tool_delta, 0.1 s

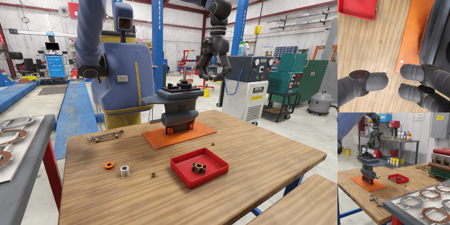R 188 92 681, -2 100 2, -61 -2 79, 14, tips 0 -19 158, 15 17 160, -15 17 160. Camera 384, 1 33 94, 100 -2 0

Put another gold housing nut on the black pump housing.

R503471553502500503501t500500500i500500500m500500500
